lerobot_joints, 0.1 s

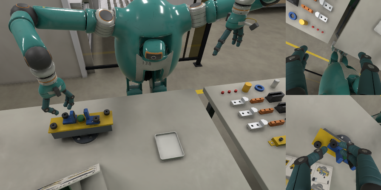R joints 75 101 -64 107 -77 84 78, 395 -444 999, 0 0 -100, -60 80 0, 30, tips 0 -24 145, 12 22 146, -12 24 147. L joints 109 95 -61 128 -55 102 -2, 300 270 1152, 1 0 -100, 42 -91 1, 126, tips 0 75 145, 12 -74 147, -12 -74 147. Torso joints 473. Base. Camera 918 -227 1548, -70 15 -70, 19 98 2
{"right_j1.pos": 74.9, "right_j2.pos": 101.3, "right_j3.pos": -63.9, "right_j4.pos": 107.0, "right_j5.pos": -76.8, "right_j6.pos": 84.4, "right_j7.pos": 78.0, "right_grip.pos": 23, "right_thumb_x.pos": 0.0, "right_thumb_y.pos": -23.8, "right_thumb_z.pos": 144.7, "right_index_x.pos": 11.5, "right_index_y.pos": 21.5, "right_index_z.pos": 145.9, "right_middle_x.pos": -11.5, "right_middle_y.pos": 24.3, "right_middle_z.pos": 146.6, "left_j1.pos": 109.2, "left_j2.pos": 94.6, "left_j3.pos": -61.2, "left_j4.pos": 127.7, "left_j5.pos": -55.5, "left_j6.pos": 102.0, "left_j7.pos": -1.8, "left_grip.pos": 100, "left_thumb_x.pos": 0.0, "left_thumb_y.pos": 75.1, "left_thumb_z.pos": 145.4, "left_index_x.pos": 11.5, "left_index_y.pos": -74.0, "left_index_z.pos": 146.6, "left_middle_x.pos": -11.5, "left_middle_y.pos": -74.0, "left_middle_z.pos": 146.6, "t1.pos": 472.5, "forward.pos": 0.0, "left.pos": 0.0, "turn_left.pos": 0.0}

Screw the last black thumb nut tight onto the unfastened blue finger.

{"right_j1.pos": 78.3, "right_j2.pos": 103.8, "right_j3.pos": -60.4, "right_j4.pos": 108.9, "right_j5.pos": -73.4, "right_j6.pos": 90.5, "right_j7.pos": 79.4, "right_grip.pos": 36, "right_thumb_x.pos": 0.0, "right_thumb_y.pos": -34.8, "right_thumb_z.pos": 145.7, "right_index_x.pos": 11.5, "right_index_y.pos": 33.5, "right_index_z.pos": 146.9, "right_middle_x.pos": -11.5, "right_middle_y.pos": 34.3, "right_middle_z.pos": 146.6, "left_j1.pos": 109.2, "left_j2.pos": 94.6, "left_j3.pos": -61.2, "left_j4.pos": 127.7, "left_j5.pos": -55.5, "left_j6.pos": 102.0, "left_j7.pos": -1.8, "left_grip.pos": 100, "left_thumb_x.pos": 0.0, "left_thumb_y.pos": 75.1, "left_thumb_z.pos": 145.4, "left_index_x.pos": 11.5, "left_index_y.pos": -74.0, "left_index_z.pos": 146.6, "left_middle_x.pos": -11.5, "left_middle_y.pos": -74.0, "left_middle_z.pos": 146.6, "t1.pos": 472.6, "forward.pos": 0.0, "left.pos": -0.1, "turn_left.pos": 0.0}
